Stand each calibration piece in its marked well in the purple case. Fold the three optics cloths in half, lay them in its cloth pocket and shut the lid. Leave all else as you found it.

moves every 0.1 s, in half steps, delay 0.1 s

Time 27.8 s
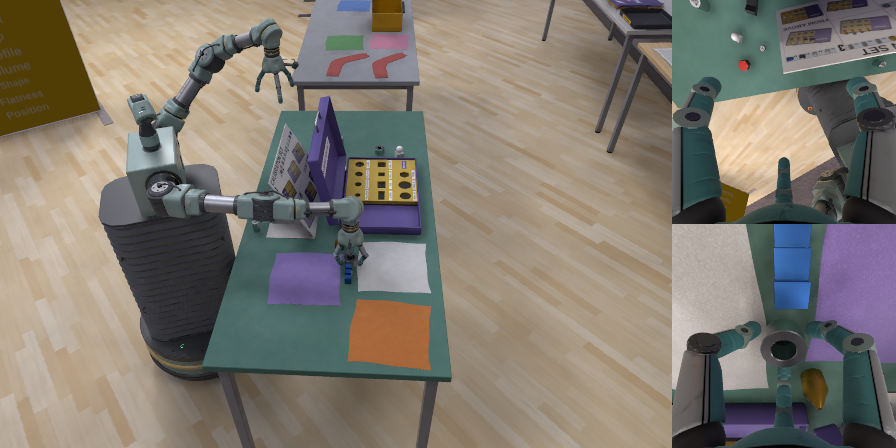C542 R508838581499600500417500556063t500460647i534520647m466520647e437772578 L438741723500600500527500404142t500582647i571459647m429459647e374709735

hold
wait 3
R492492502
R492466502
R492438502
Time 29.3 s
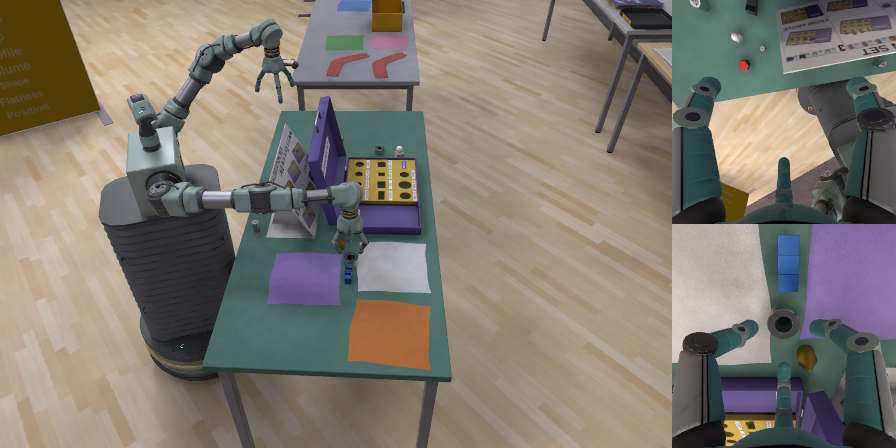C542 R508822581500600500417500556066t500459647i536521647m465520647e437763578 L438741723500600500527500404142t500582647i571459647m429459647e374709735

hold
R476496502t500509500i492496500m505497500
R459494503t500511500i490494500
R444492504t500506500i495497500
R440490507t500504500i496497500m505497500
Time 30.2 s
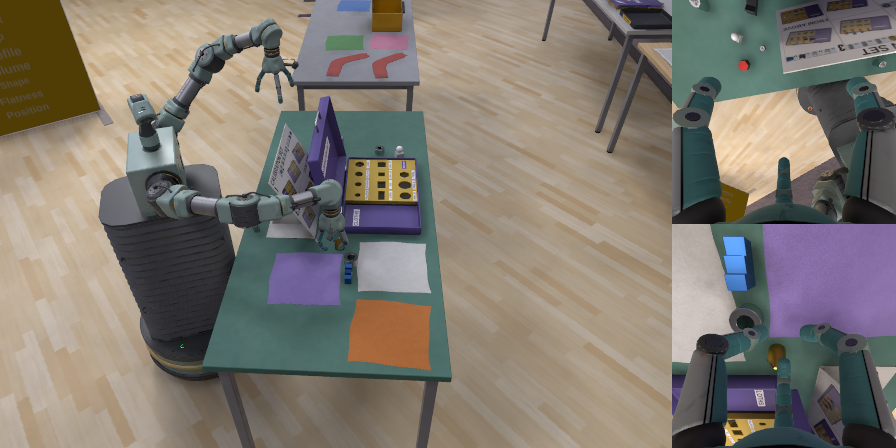C542 R488820583501600500417501556040t500472646i524513646m474515646e424755550 L438741723500600500527500404142t500582647i571459647m429459647e374709735

R396488511m500500501
R397488509t500499500
R399488510
R399488510
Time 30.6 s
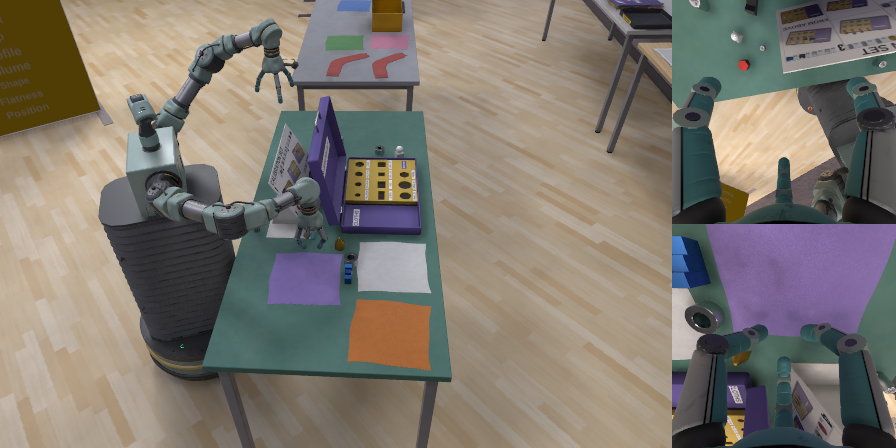C542 R469819584501600500417501556044t500470647i526515647m474515647e415754538 L438741723500600500527500404142t500582647i571459647m429459647e374709735

R399488510
R397488509
R399488510
R399488510e465500468
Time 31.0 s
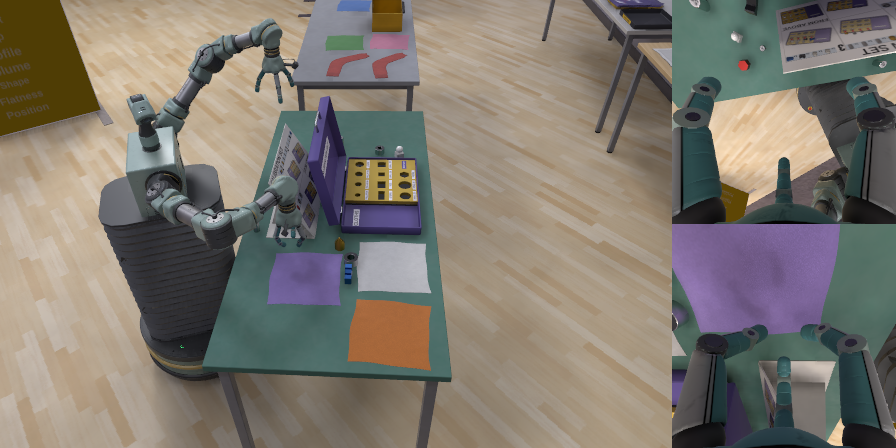C542 R451817586501600500417500556044t500470647i526515647m474515647e408755530 L438741723500600500527500404142t500582647i571459647m429459647e374709735

R399488510
R399488510
R402490517
R409492525
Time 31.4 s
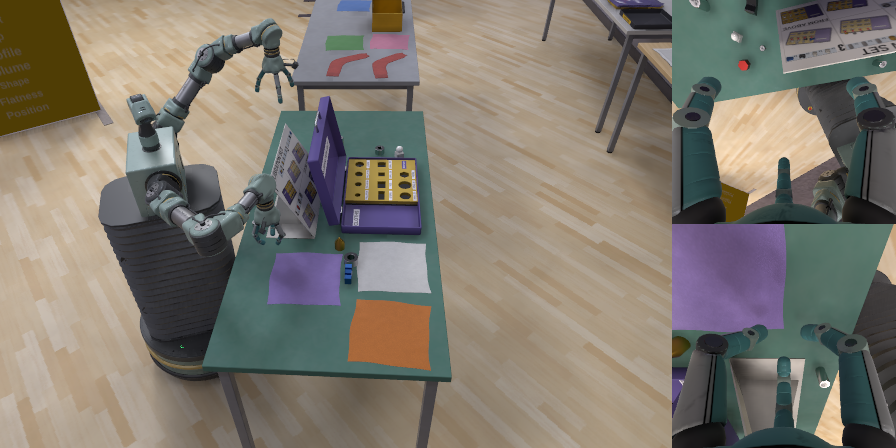C542 R432815588501600500417501556044t500470647i526515647m474515647e402756524 L438741723500600500527500404142t500582647i571459647m429459647e374709735

R416494541500500500500
R422498554501500498500
R433500567502500497500
R451502564502500497500e545478545
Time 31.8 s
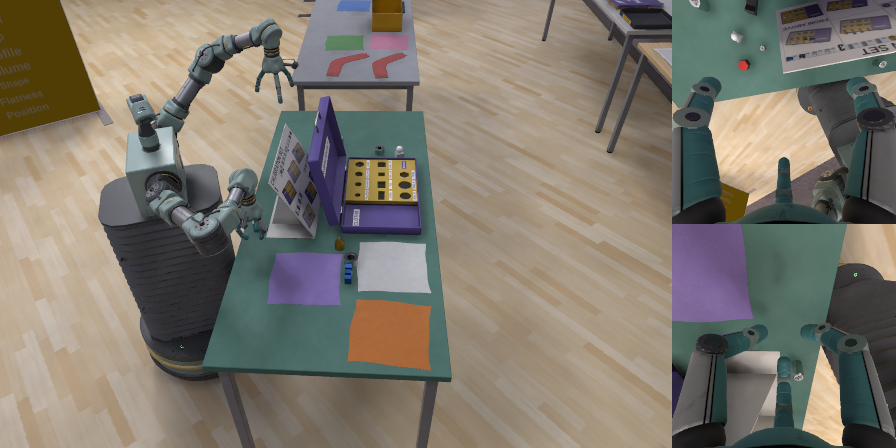C542 R418815597503600501417502556044t500470647i526515647m474515647e405754528 L438741723500600500527500404142t500582647i571459647m429459647e374709734

R470500543e532482533
R489498519501500498500
hold
hold
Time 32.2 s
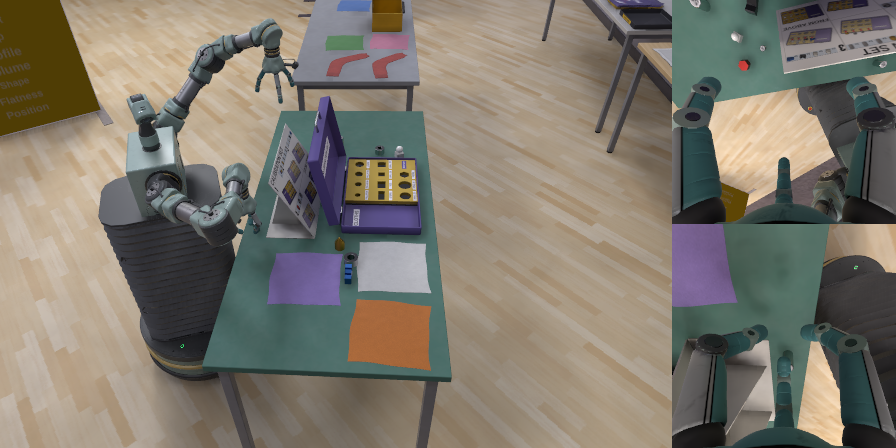C542 R415816602504600501417503556044t500470647i526515647m474515647e409752532 L438741723500600500527500404142t500582647i571459647m429459647e374709734

hold
R497498512
R498500527
R499502546
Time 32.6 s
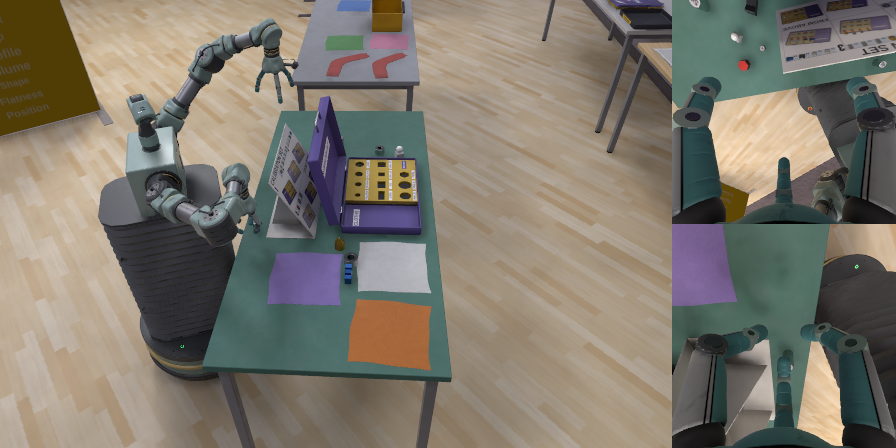C542 R415816604504600501417503556044t500470647i526515647m474515647e411751534 L438741723500600500527500404142t500582647i571459647m429459647e374709734

R500504560
R498506566
R497508568
R498512566
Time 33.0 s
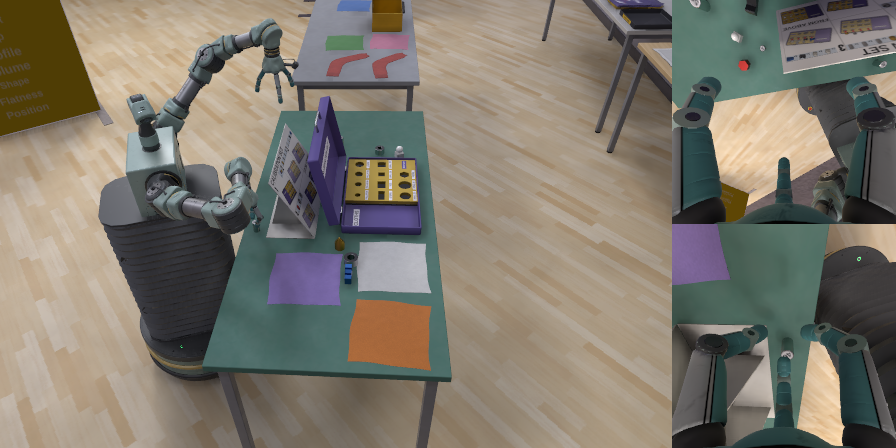C542 R415817615504600501417503556044t500470647i526515647m474515647e420749546 L438741724500600500527500404142t500582647i571459647m429459647e374709735

R498514563e542496571
R497512556
R498510547501500498500
R498506536
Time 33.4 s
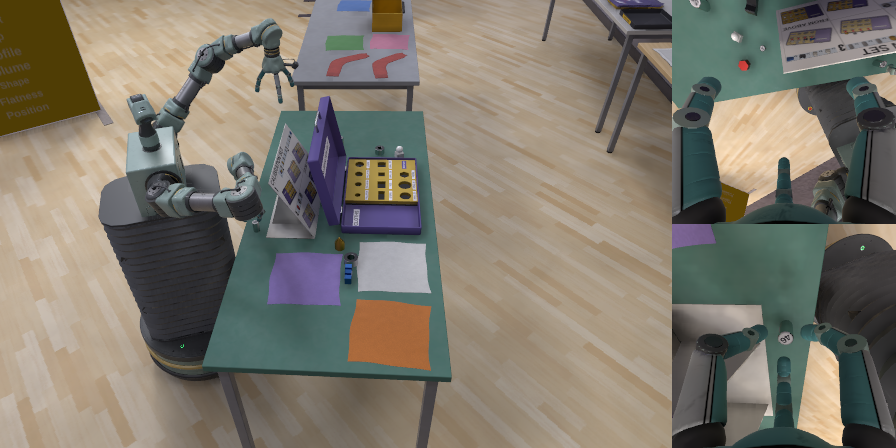C542 R415820626504600501417503556044t500470647i526515647m474515647e427749558 L438741724500600500527500404142t500582647i571459647m429459647e374709734

R497504524
R497502512501500498500
hold
hold
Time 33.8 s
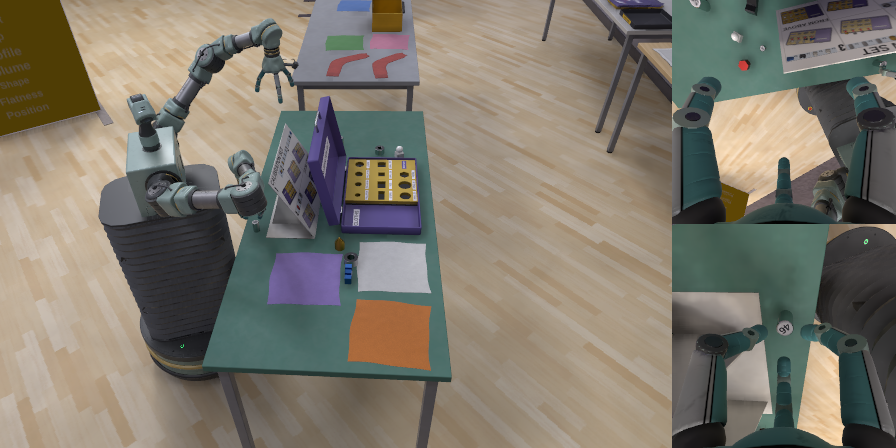C542 R415821629505600501417503556044t500470647i526515647m474515647e429749562 L438741724500600500527500404142t500582647i571459647m429459647e374709734

hold
R499508502
R499520502
R499536502
R499546502
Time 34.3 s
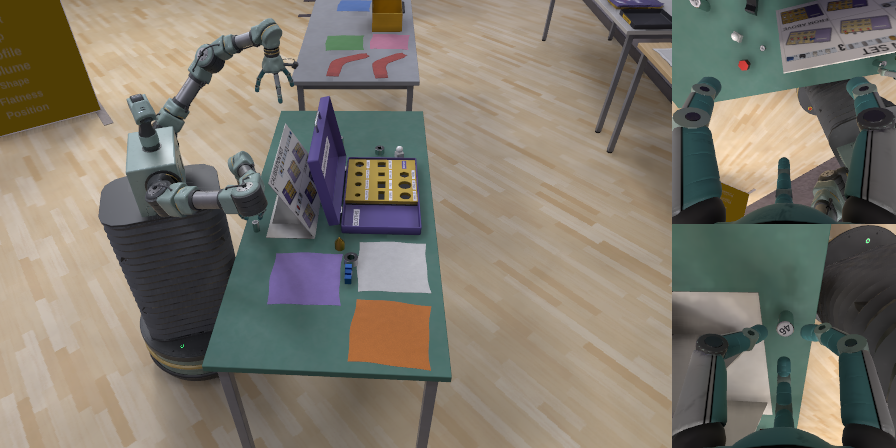C542 R415823629505600501417503556044t500470647i526515647m474515647e430752563 L438741724500600500527500404142t500582647i571459647m429459647e374709734

R500546500
R498540499
R497530501
R497520501
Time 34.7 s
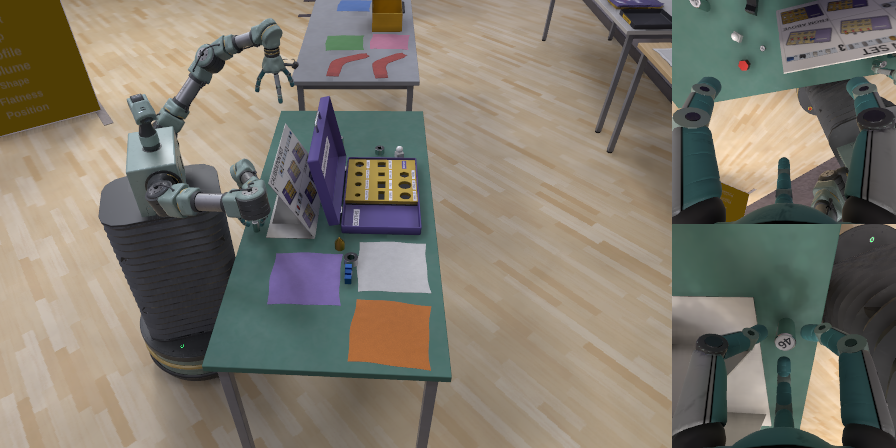C542 R416832630505600501417503556044t500470647i526515647m474515647e432757564 L438741724500600500527500404142t500582647i571459647m429459647e374709734

R497510501
hold
hold
hold
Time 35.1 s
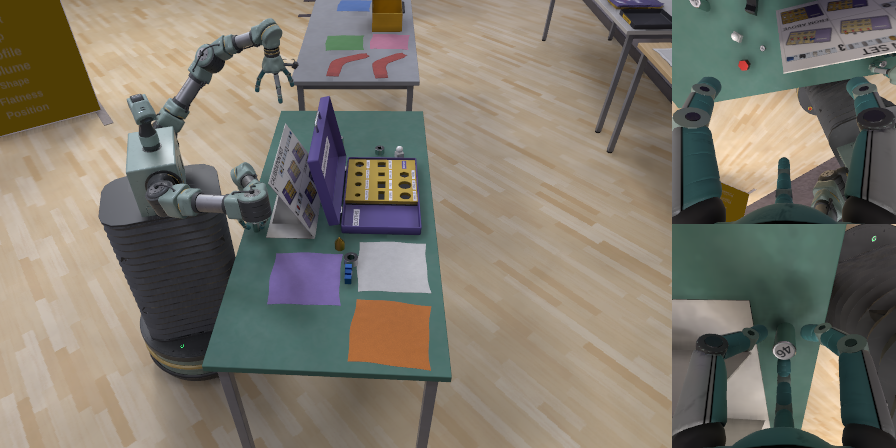C542 R416834630505600501417503556044t500470647i526515647m474515647e432759564 L438741724500600500527500404142t500582647i571459647m429459647e374709734

Rt500505500i495497500m504498500
hold
Rt500505500i495497500m504497500
Rt500505500i495497500m504497500
Rt500505500i495497500m504497500
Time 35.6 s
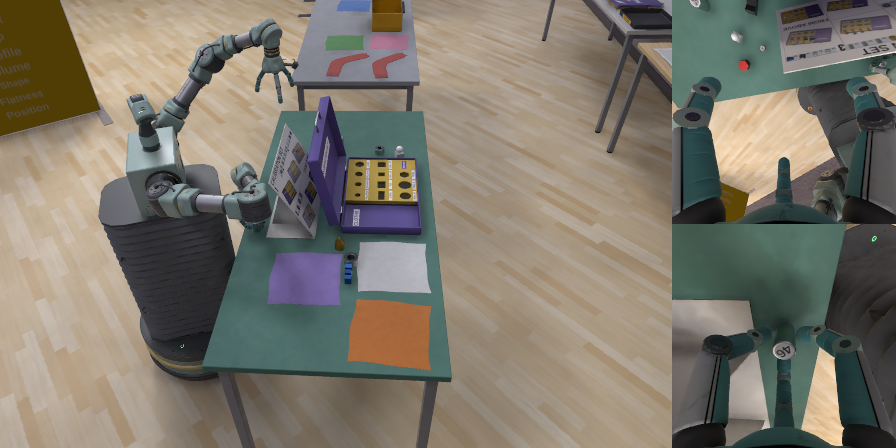C542 R416834630505600501417503556032t500476647i521512647m479512647e432759564 L438741724500600500527500404142t500582647i571459647m429459647e374709734

Rt500505500i495497500m505498500
Rt500505500i495497500m505498500
Rt500505500i499499499m505498500
Rt500500499m505497500
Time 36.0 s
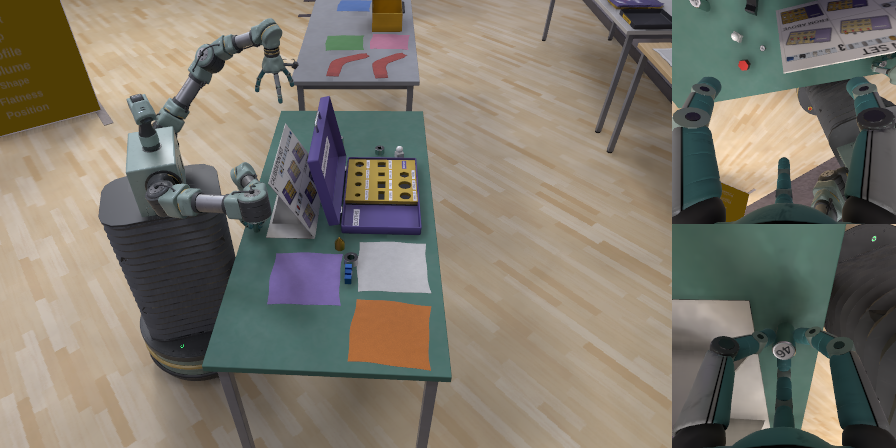C542 R416834630505600501417503556023t500481647i518511648m484510647e432758564 L438741723500600500527500404142t500582647i571459647m429459647e374709734

Rt500504498i493496497m504497498
Rt500508496i487492494m509494495
Rt500511496i485491493m511493493
Rm511494494
hold
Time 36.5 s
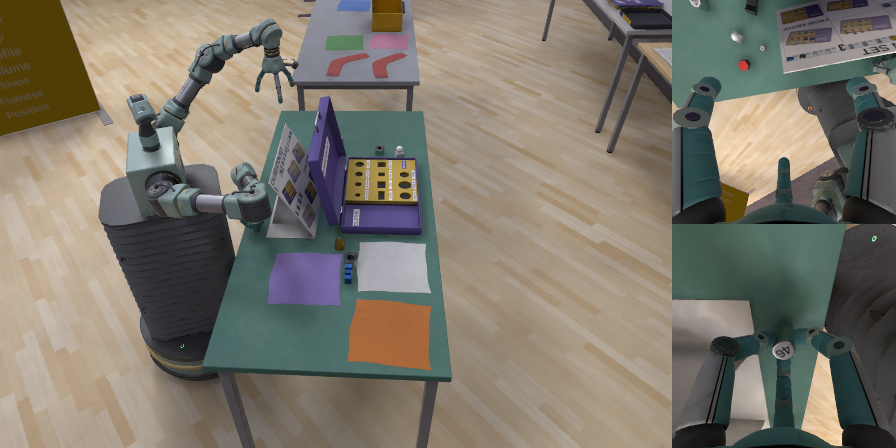C542 R416834630505600501417503556021t500482647i516510647m484508647e432759564 L438741724500600500527500404142t500582647i571459647m429459647e374709734

hold
R499480502
R499458502
R499430502
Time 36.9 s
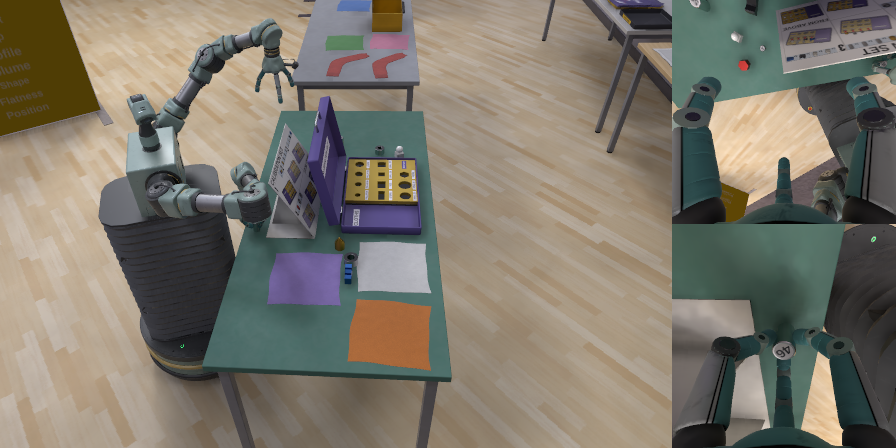C542 R416831630505600501417503556021t500482647i516510647m484509647e431757563 L438741724500600500527500404142t500582647i571459647m429459647e374709734

R497412498e480442486
R497402494t500511495i485490493m513494493e474436480
R498400487t500512494i484489491m515493491e470442476
R497404477t500513494i482488490m516492491e465448465
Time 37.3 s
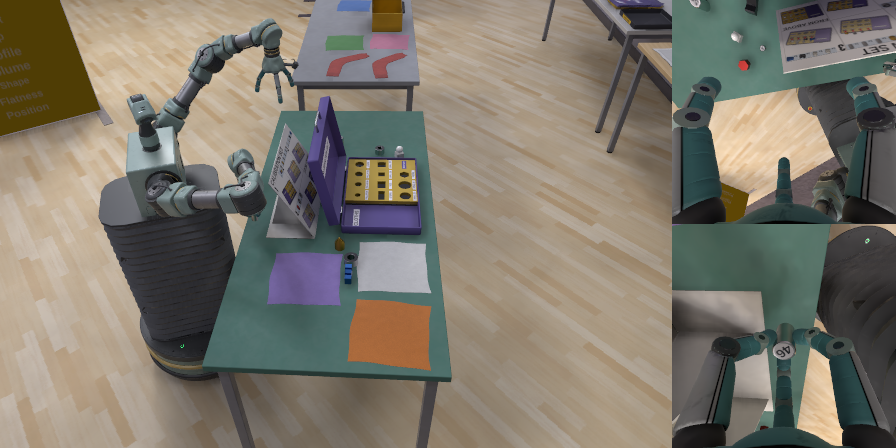C542 R416815629505600502417503556020t500482647i517510647m485509646e427746560 L438741724500600500527500404142t500582647i571459647m429459647e374709735

R498408468e460454453
R498412457e454460448
R497414450i482489490e452468444
R497416445500500500500e448472442
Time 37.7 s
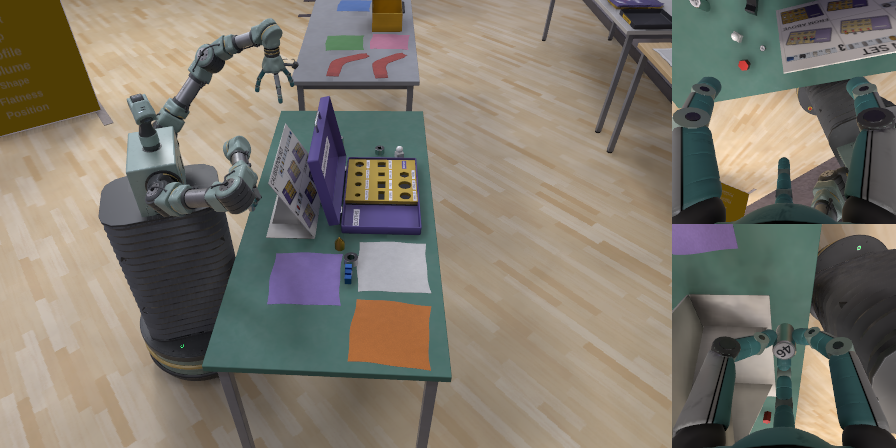C542 R416799621505600502417503556020t500482646i517510647m485509646e418738551 L438741723500600500527500404142t500582647i571459647m429459647e374709735

R497416445e446476445
R497416445e446476450
R497416445
R497416445
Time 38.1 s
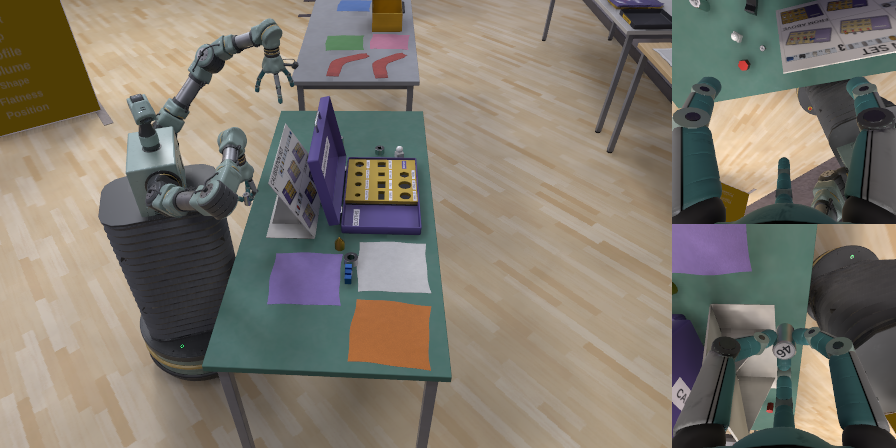C542 R416783611505600502417503556020t500482646i517510647m485509646e408734540 L438741723500600500527500404142t500582647i571459647m429459647e374709734

R497416445
R497416445
R498418448
R498426452
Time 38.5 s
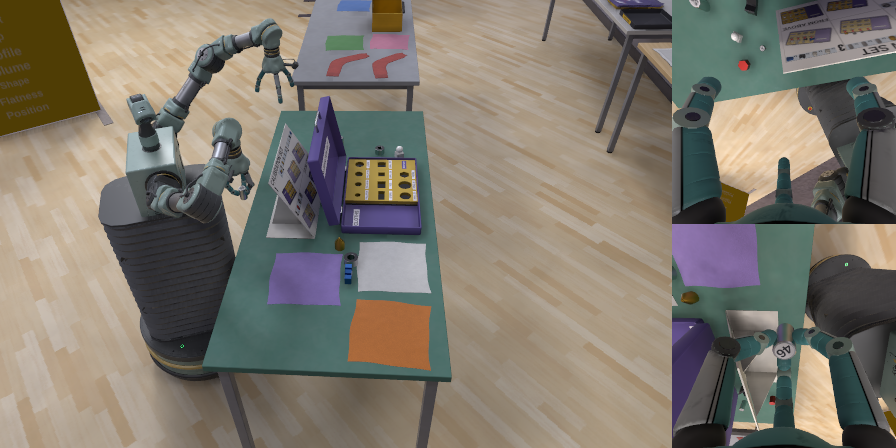C542 R416768600505600502417503556020t500482646i517510647m485509646e399731534 L438741723500600500527500404142t500582647i571459647m429459647e374709735

R497438461
R498452471
R497466482
R499480490
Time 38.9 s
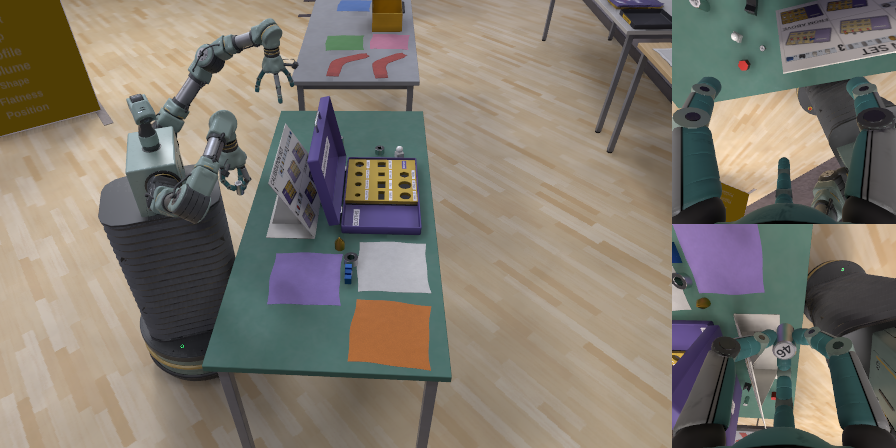C542 R416759594505600502417503556020t500482646i517510647m485509646e394728531 L438741723500600500527500404142t500582647i571459647m429459647e374709734

hold
hold
R496496502
hold
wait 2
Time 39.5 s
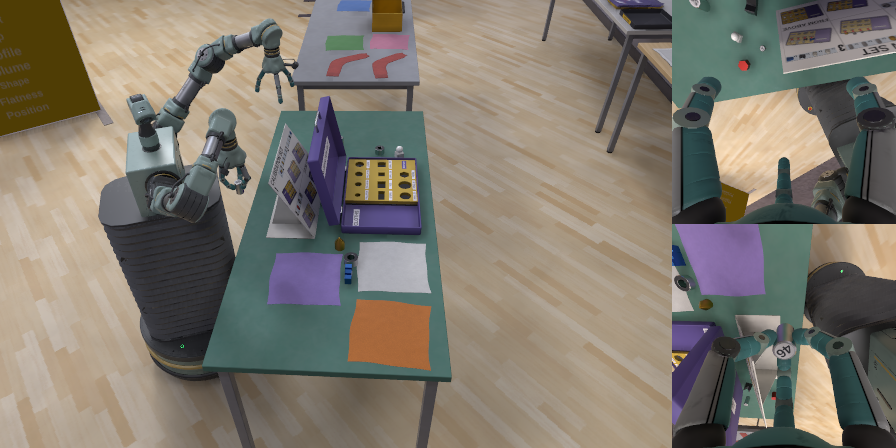C542 R416758593505600502417503556020t500482646i517510647m485509646e393728531 L438741723500600500527500404142t500582647i571459647m429459647e374709734

B501502499
B502507497
B505514494
B507522492
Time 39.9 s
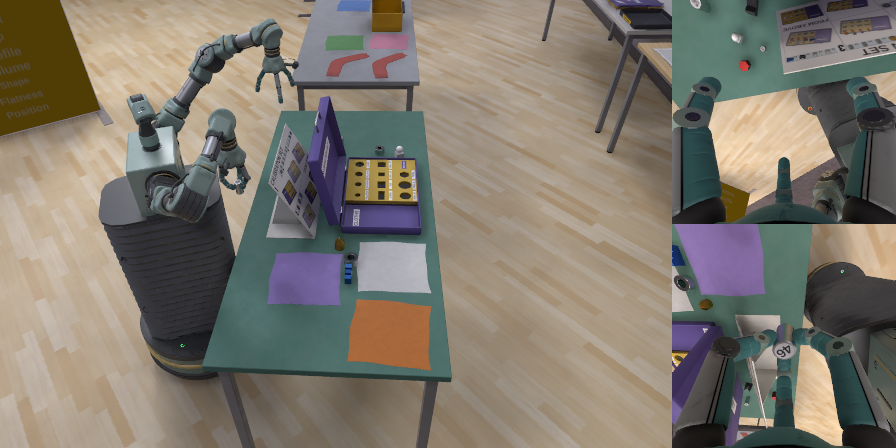C542 R415759594505600502418503557020t500482646i517510647m485509646e392728534 L439740724500600500526501403142t500582647i571459647m429459647e375709737

B510530489
B513538486
B515544483
B517549480
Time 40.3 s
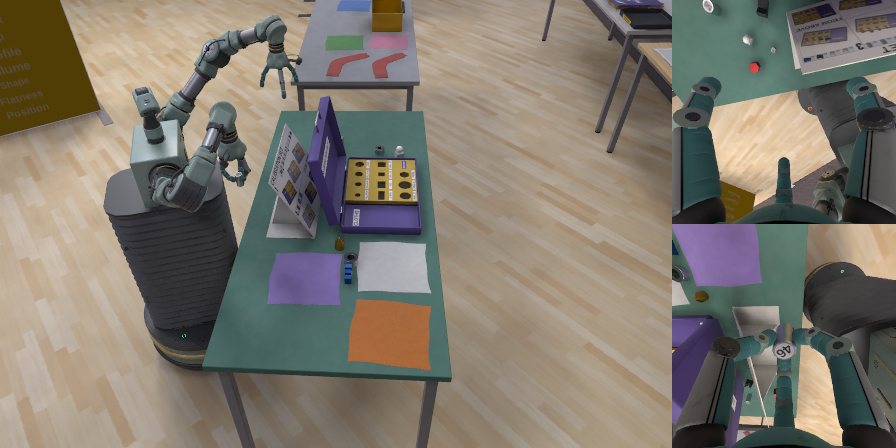C542 R414758608505600501420503560020t500482646i517510647m485509646e389727548 L443741737500600500522500402142t500582647i571459647m429459647e380710752

B519554478
B520559477
B521562476
B522565475
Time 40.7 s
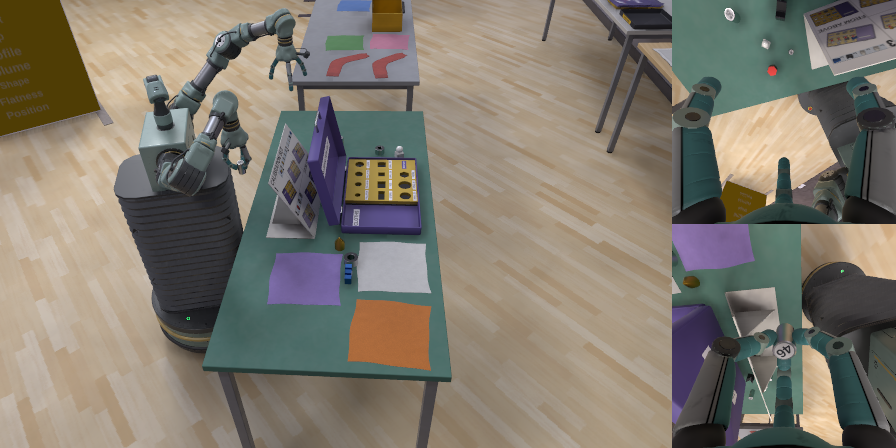C542 R414758628505600501425503566020t500482646i517510647m485509646e384728569 L451741754500600500515500401142t500582647i571459647m429459647e389710773

B523567474
B524568474
B524567474
B523566474
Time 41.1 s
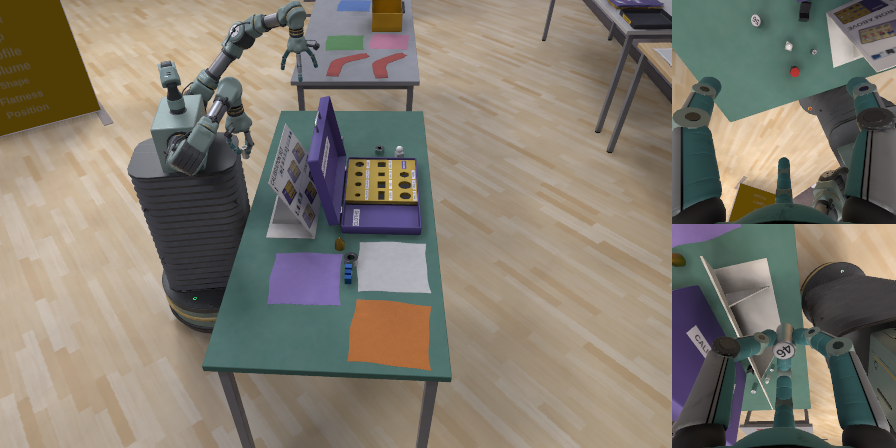C542 R415758652505600501430503571020t500482646i517510647m485509646e380728595 L462741775500600500508500400142t500582647i571459647m429459647e402709798

B522564474
Rt501513494i482488490m515493492 B521562475
B520558477
B518554479
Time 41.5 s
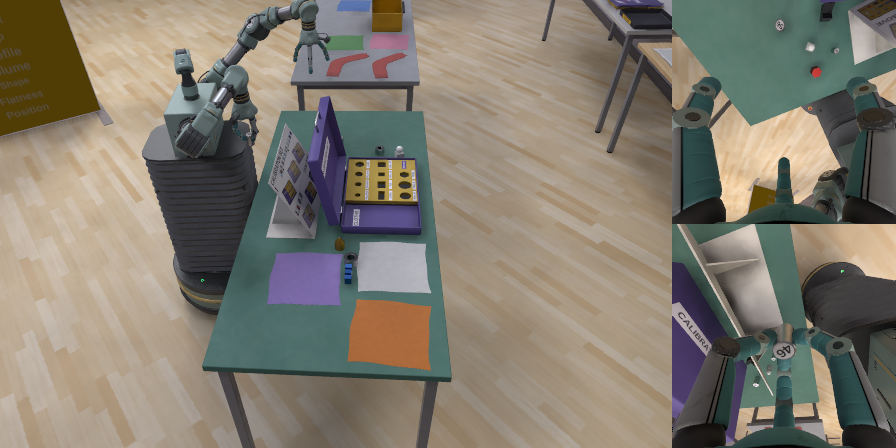C542 R417758673505600500435503576020t500482646i517509647m485509646e378728620 L473741793500600500500500400142t500582647i571459647m429459647e415709820

B517548482
B515542484
B512536486
B509529488
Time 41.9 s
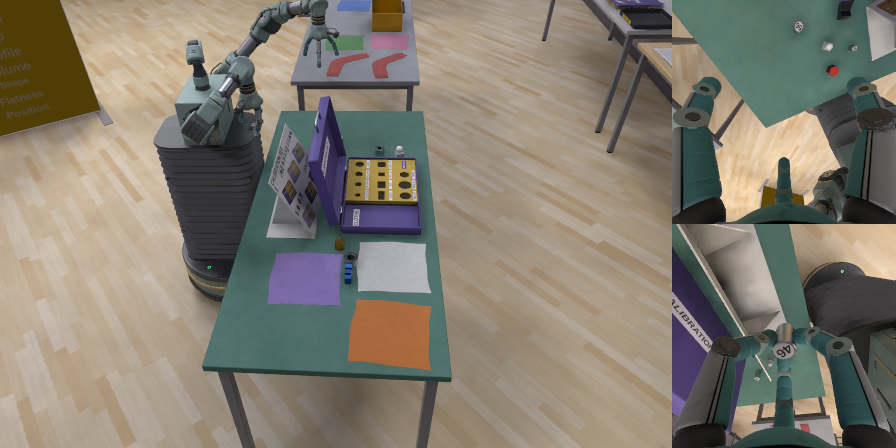C542 R420758689505600500439503579020t500482646i517509647m485509646e378728637 L483741805499600500495500400142t500582647i571459647m429459647e425709835

B507521492
B505514495
hold
hold
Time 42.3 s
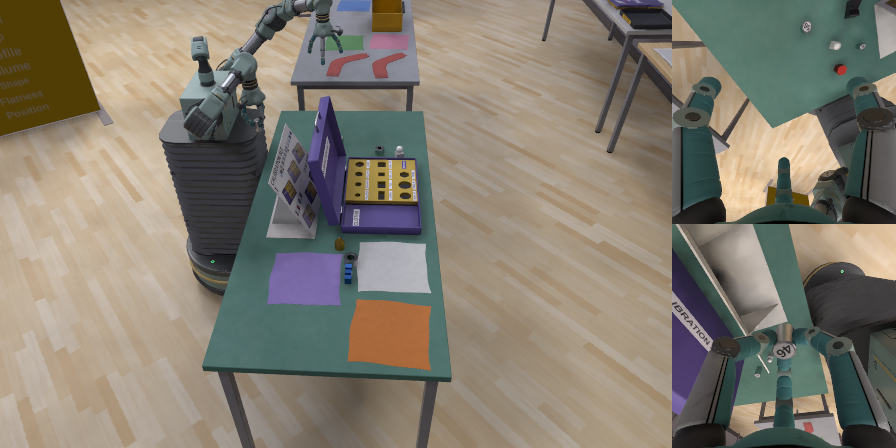C542 R421758694505600500441503580020t500482646i517509647m485509646e379728643 L485741809500600500493500400142t500582647i571459647m429459647e429709840

hold
hold
hold
hold
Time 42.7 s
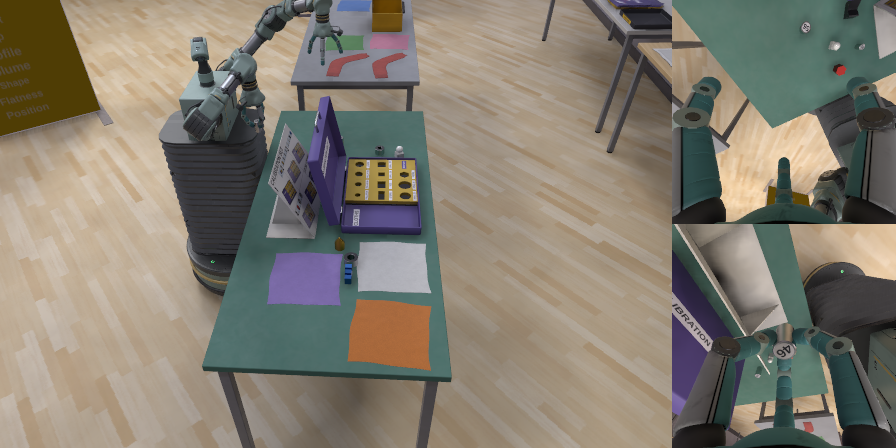C542 R420758693505600500441503580020t500482646i517509647m485509646e379728642 L485741808500600500493500400142t500582647i571459647m429459647e428709840

hold
hold
hold
E501500
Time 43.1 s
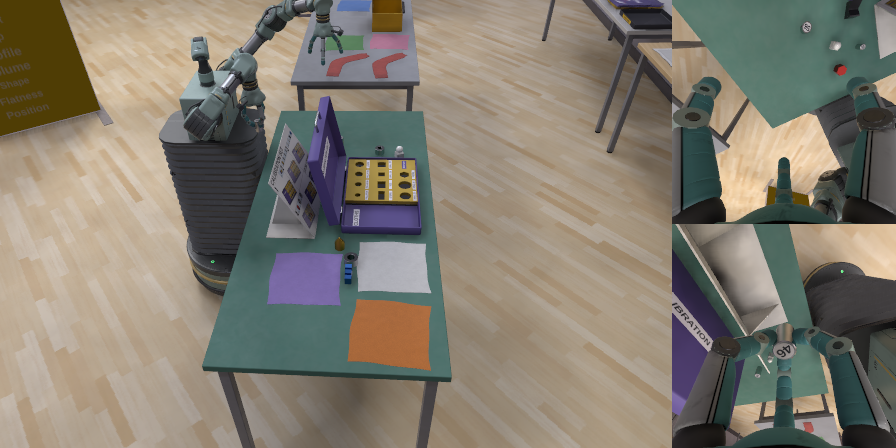C542 R421758693505600500441503580020t500482646i517509647m485509646e379728642 L485741808500600500493500400142t500582647i571459647m429459647e429709840

E513501
E537503
E570506
E602509
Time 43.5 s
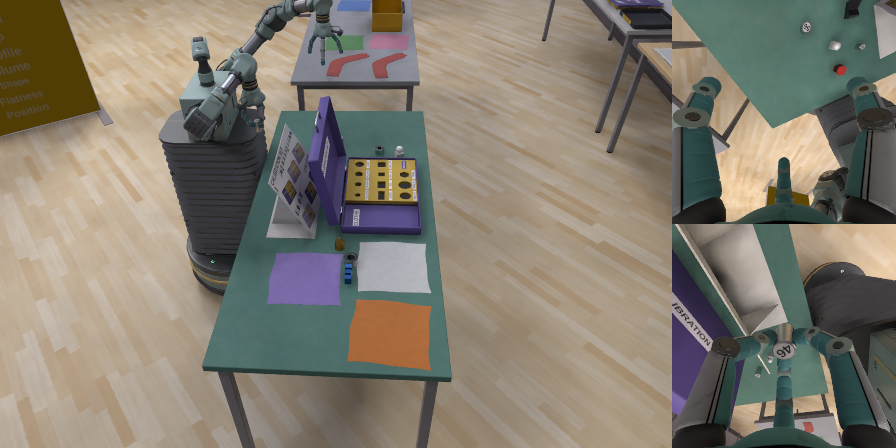C542 R421758693505600500441503580020t500482646i517509647m485509646e379728642 L485741808500600500493500400142t500582647i571459647m429459647e429709840

E628512
E646514
E653515
E650514
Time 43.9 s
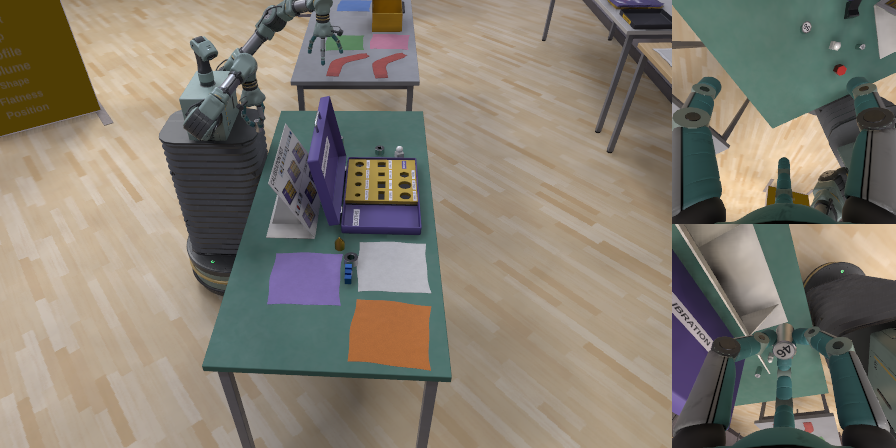C542 R421758693505600500441503580020t500482646i517509647m485509646e379728642 L485741808500600500493500400142t500582647i571459647m429459647e429709840

E636513
Rt501513494m514492493 E612510
E580507
Rt501513494
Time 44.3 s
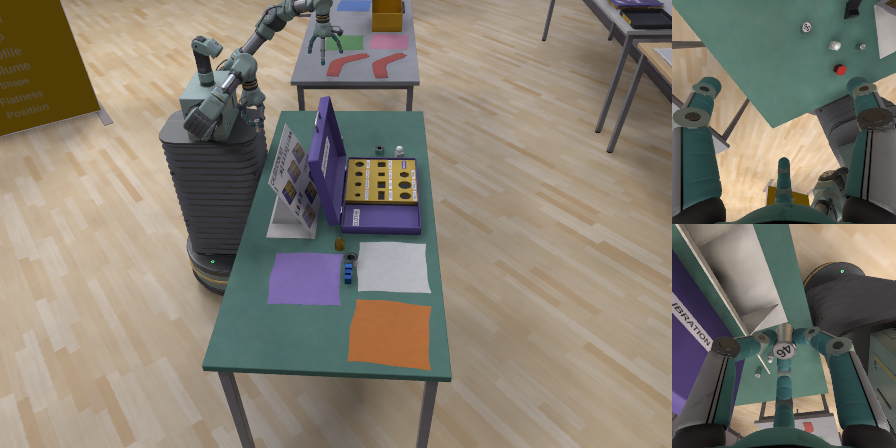C542 R421758693505600500441503580020t500482646i517509647m485509646e379728642 L485741808500600500493500400142t500582647i571459647m429459647e429709840

Rt501513493i482488489
hold
hold
hold
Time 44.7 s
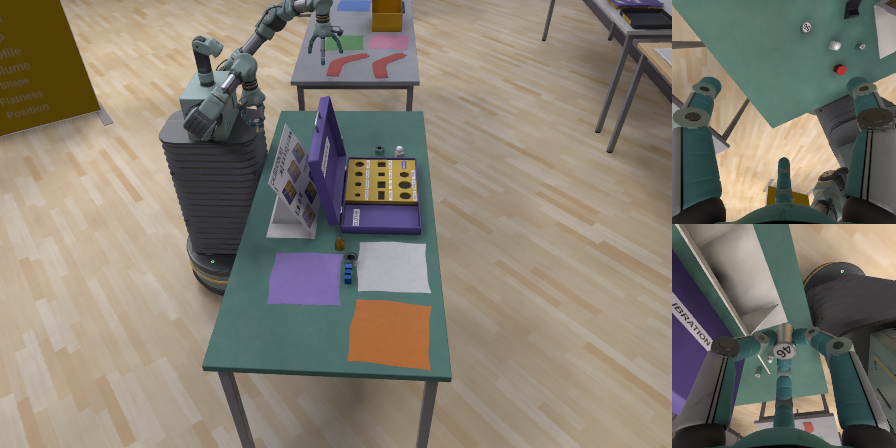C542 R421758693505600500441503580020t500482646i516509647m485509646e379728642 L485741808500600500493500400142t500582647i571459647m429459647e428709840

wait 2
L492508497500502500500t500494500i495503500m505503500
L485522489500506500500t500488500i489506500m511506500
L474538478500510500500t500489500i490506500m510506500
Rt501513494 L468548470500514500500t500491500i491505500m509505500
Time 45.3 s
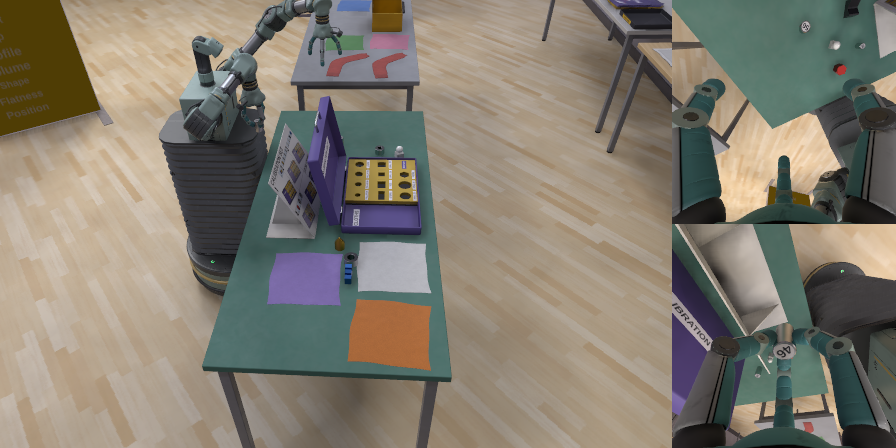C542 R421758693505600500441503580020t500482646i516509647m485509646e379728642 L484743807500600500491500400130t500573647i563464647m437464647e429711843

L465554466498516500500t500494500i490506500m510506500
L465556464498516500500t500495500i490506500m510506500
L465554464498516500500t500495500i491505500m509505500
L465554464500516500500t500493500i490506500m510506500
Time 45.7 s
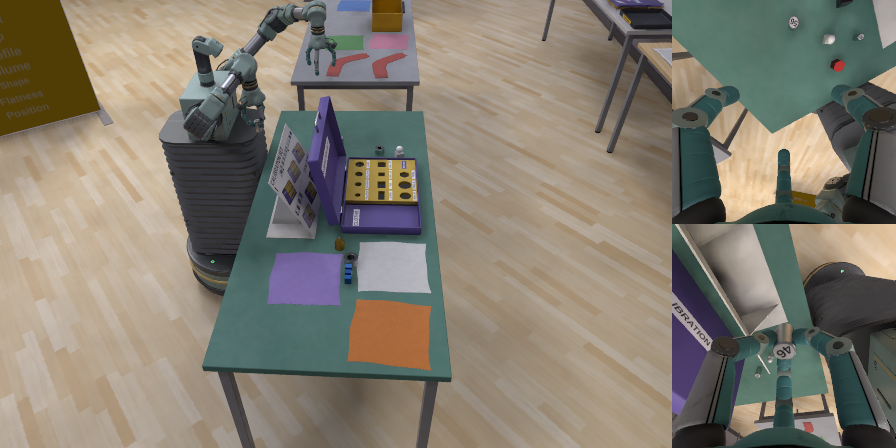C542 R421758693505600500441503580020t500482646i516509647m485509646e379728642 L478754800500600500481500402106t500565647i551470647m449470647e431715849

L465554464500516500500t500492500i490506500m510506500
L465556464498514500500t500492500i490506500m510506500
L463556465498514500500t500492500i490506500m510506500
L463556465498516500500t500491500i490506500m510506500
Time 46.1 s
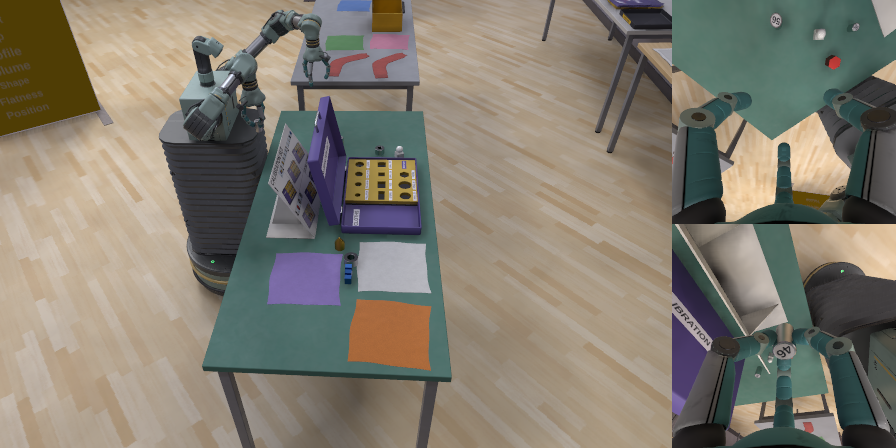C542 R421758693505600500441503580020t500482646i516509647m485509646e379728642 L472764793500600500472500404082t500555647i540477647m460477647e435720851

L465554464500516500500t500491500i495503500m505503500
L465556464500516500500t500489500i496502500m504502500
L465554464500516500500t500488500
L465554464498516500500t500493498i489506497m511506497
